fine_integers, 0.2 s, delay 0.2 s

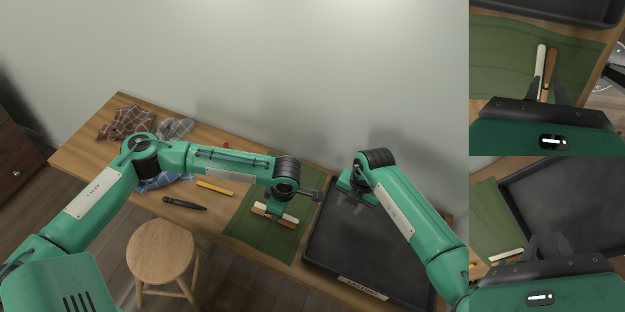R 667 -293 106, 0 0 -100, -16 -99 0, 40. L 583 -115 55, 0 -1 -100, -100 1 0, 29. Base. Camera 133 -191 927, 53 26 -80, 44 -90 0
66684,-29323,10569,31280,-2566,9,3998,58302,-11524,5489,22101,-22297,100,2912,0,0,0

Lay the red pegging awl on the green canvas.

66680,-29318,10538,31279,-2566,5,3998,59260,-9535,6949,24590,-19568,84,3212,-2,-3,-2
